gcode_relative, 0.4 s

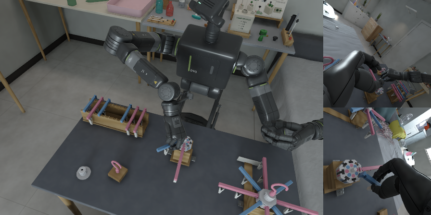R 539 10 147, 17 -13 -98, 62 79 0, 7, tips 15 35 124, 23 56 126, 7 56 125, -10 43 56, -22 42 51. L 465 304 331, -9 -98 -19, -100 10 -1, 23, tips 15 -28 124, 23 -66 125, 6 -66 125, -10 -40 66, -21 -39 59. Base. Camera 1001 114 861, -64 -23 -73, -39 92 6

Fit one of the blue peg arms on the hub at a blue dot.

T1 G91 G1 X3.8 Y0.9 Z-6.4 A1.1 B0.9 C0.6 S0.0
T2 G91 G1 X0.0 Y0.0 Z0.0 A0.0 B0.0 C0.0 S23.2
